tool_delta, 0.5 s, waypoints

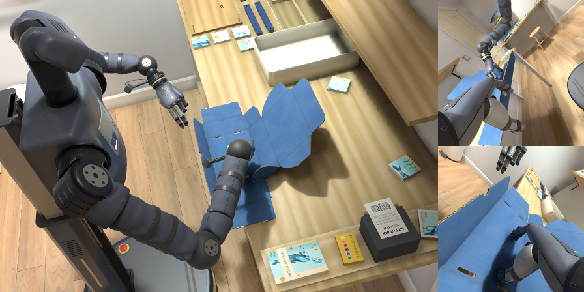R -81 1233 988, 14 99 4, -17 -1 99, 81, tips 14 0 124, 22 96 126, 7 96 125, -10 41 64, -21 39 58. L -300 1205 1196, 31 94 -18, -44 31 84, 71, tips 15 -4 126, 23 -90 126, 6 -91 125, -10 -40 67, -21 -39 60. Base. Camera 2030, -10 75 66, 99 13 0

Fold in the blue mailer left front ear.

R502496513501501500502t502498500i501500500m500500500r500500500l501500499 L472510523487491524485t500496498i500506500m500507500r500500499l500499500 B500500501
